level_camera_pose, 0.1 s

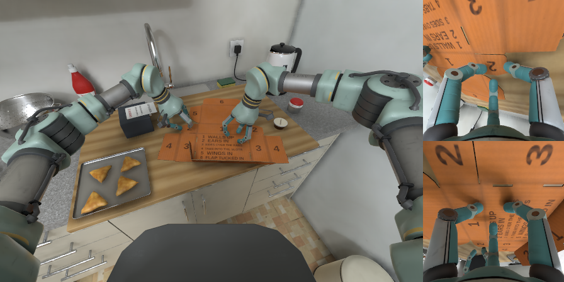R 95 474 476, -22 98 1, -52 -11 -85, 43, tips 0 -30 146, 26 14 146, -26 15 147. L -105 468 533, 41 90 14, -86 43 -28, 33, tips 0 29 146, 19 -11 144, -19 -11 145. Base. Head 0 47. Camera 526, 0 73 68, 100 0 0
R524619369478598501448489415043t500500500i500500500m500500500 L474617383541590514414543472033t500500500i500500500m500500500 B500500500 E500500

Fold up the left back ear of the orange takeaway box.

R524621369478597500449488415054t500492502i507506503m501500500 L474616383552584517421555474045t500503502i507496502m493496502 E499500
